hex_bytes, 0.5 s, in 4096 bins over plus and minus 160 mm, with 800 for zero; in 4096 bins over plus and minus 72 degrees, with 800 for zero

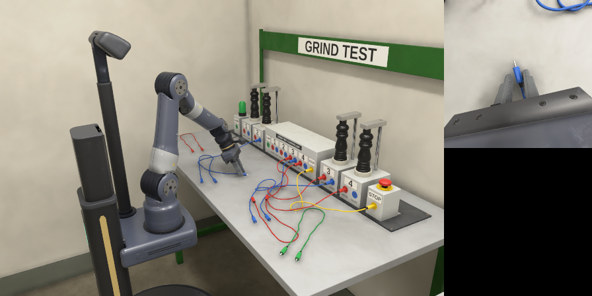R 51 716 1512, 41 91 -12, -27 0 -96, 22. Base. Camera 1581, -2 37 93, 100 5 0

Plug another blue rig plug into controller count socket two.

85E7F27528128017D1FFF800800800
